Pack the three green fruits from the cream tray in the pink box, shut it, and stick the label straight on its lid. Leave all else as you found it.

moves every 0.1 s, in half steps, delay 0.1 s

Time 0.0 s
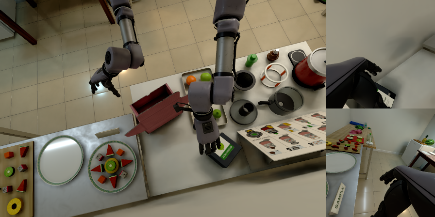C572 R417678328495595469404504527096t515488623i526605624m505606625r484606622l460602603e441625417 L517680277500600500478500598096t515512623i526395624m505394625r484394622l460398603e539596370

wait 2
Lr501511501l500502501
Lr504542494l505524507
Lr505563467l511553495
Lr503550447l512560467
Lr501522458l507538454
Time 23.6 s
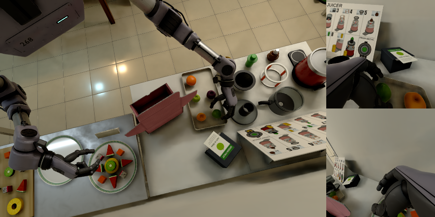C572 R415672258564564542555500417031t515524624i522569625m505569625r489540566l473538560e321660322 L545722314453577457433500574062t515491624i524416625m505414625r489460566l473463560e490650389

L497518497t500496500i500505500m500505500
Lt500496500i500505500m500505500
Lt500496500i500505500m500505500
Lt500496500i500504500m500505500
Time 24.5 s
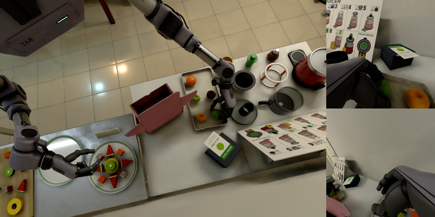C572 R415672258564564542555500417031t515524624i522569625m505569625r489540566l473538560e321660322 L545726313453577457432500574044t515485624i523426625m505426626r489460566l473463560e490649386

Lt501485498i500506499m500505498r500500497
Lt501488498m500506498l500500497
Lt501487498i499508499m500508498r500500497
L502496501r500500497l500500498
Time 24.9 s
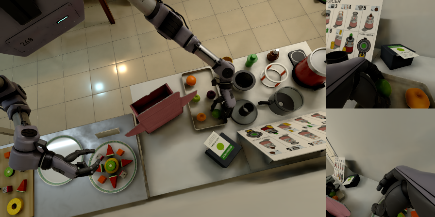C572 R415672258564564542555500417031t515524624i522569625m505569625r489540566l473538560e321660322 L545726313453577457432500574039t515481624i523427625m505426625r489460563l473463557e490649386

L502468507l500500498
L501438517r500500497l500500498
L479428539
L453436556r500499497l500499498
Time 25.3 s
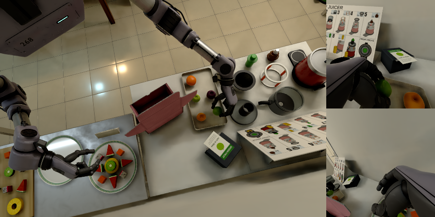C572 R415672258564564543555500417031t515524624i522569625m505569625r489540566l473538560e321660322 L545718316454577457432500574038t515481624i523428625m505427625r489460559l473463555e489650393

L430450568
L425460570
L425464568500504500500r500499499l500499498
L424464568501508498500
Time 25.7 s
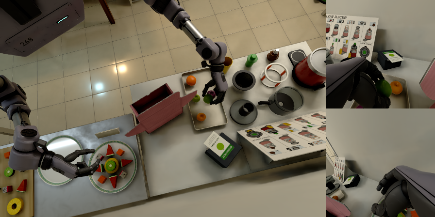C572 R415672258564564543555500417031t515524624i522569625m505569625r489540566l473538560e321660321 L531708329454578457432500574038t515481624i523429625m505428625r488459557l473462553e483648419

L420464565504514495500
L417466555504518493500m500505499r500498499l500499499
L410468532504520493500
L401474506506520494500
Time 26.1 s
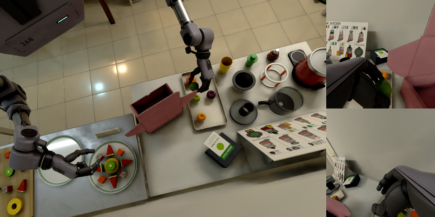C572 R415672258564564543555500417031t515524624i522569625m505569625r489540566l473538560e321660321 L515701342454581464440501580038t515481624i523428625m505427625r488457556l472460551e481634441

L394482478507522492500
L397488461505522491500
L400492451505520491500
L405494450507520492500
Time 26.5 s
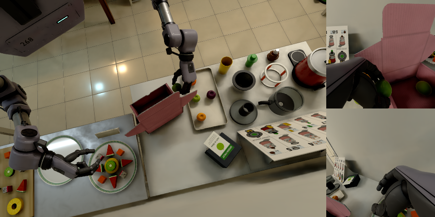C572 R415672258564564542555500417031t515524624i522569625m505569625r489540566l473538560e321660322 L493697337455585475453501588038t515481624i523428625m505427625r488457555l472460551e470639443

L404498446507520492500
L408502445504518493500
L415516450504512495500
L429530460503508497500
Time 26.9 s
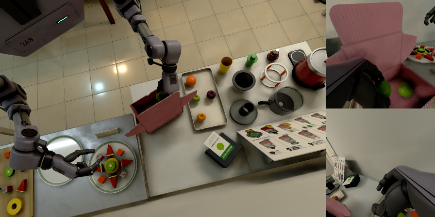C572 R415672258564564542555500417031t515524624i522569625m505569625r489540566l473538560e321660322 L474698327457589484464500593038t515481624i523428625m505427625r488457555l472460551e442657425

L455524475
L484510491
hold
hold
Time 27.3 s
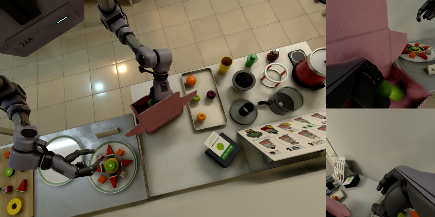C572 R415672258564564542555500417031t515524624i522569625m505569625r489540566l473538560e321660322 L467702323458590486466499594038t515481624i523428625m505427625r488457555l472460551e425660412

L498536499497506501500
L499572497497510501500
L502590501497508501500
L502586501
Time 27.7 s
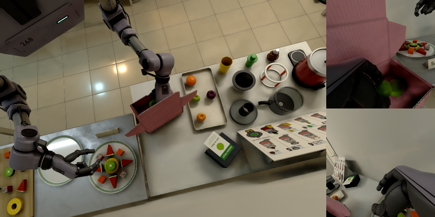C572 R415672258564564542555500417031t515524624i522569625m505569625r489540566l473538560e321660322 L467711322457589487470500596038t515481624i523428625m505427625r488457555l472460551e427661412

L499570502
L500550500
L500532500
L500524500
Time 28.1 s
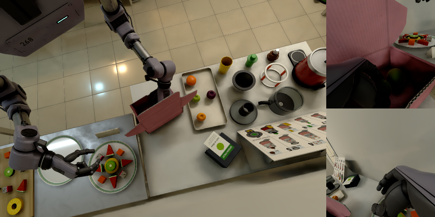C572 R415672258564564542555500417031t515524624i522569625m505569625r489540566l473538560e321660322 L467724322456589486471500596038t515481624i523428625m505427625r488457555l472460551e430661411

L499514502
hold
hold
hold
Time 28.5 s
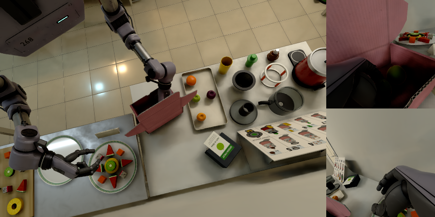C572 R415672258564564542555500417031t515524624i522569625m505569625r489540566l473538560e321660322 L467726323456589486471500596038t516481624i523428625m505427625r488457555l472460551e430662410

Lt500491499i500504499m500504499
Lt500497500i500502500m500501500
Lt500501500i500499500m500499500
hold
Lt500501500i500499500m500499500
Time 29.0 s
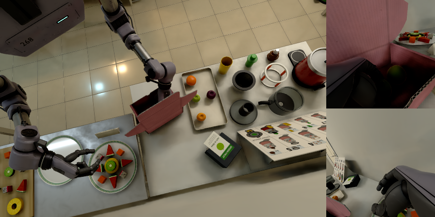C572 R415672258564564542555500417031t515524624i522569625m505569625r489540566l473538560e321660322 L467726323456589486471500596040t515482624i523428626m505427626r488457555l472460551e430662410

Li500499500m500499500
L500500500t500503500i500497500m500497500
Lt500506500i501492500m500493500r500501503l500501502
Lt500509500i501490500m500491500r500501505l501502505
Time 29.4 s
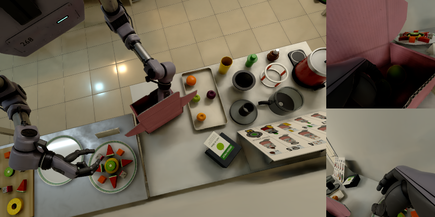C572 R415672258564564542555500417031t515524624i522569625m505569625r489540566l473538560e321660322 L467727323456589486471500596043t515483624i523426626m505424626r488457555l472460551e430662410

Lt500510500i501489500m500490500r500501505l501502506
Lt500508500i501491500m500492500r500501505l500501505
Lr500501505l500500504
Lr500502504
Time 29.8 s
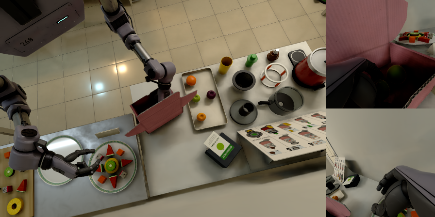C572 R415672258564564542555500417031t515524624i522569625m505569625r489540566l473538560e321660322 L467727323456589486471500596066t515494625i524413626m505413626r488458561l473462557e430662410

Lr500501503
Ll500500501
hold
L500494500
L500464500
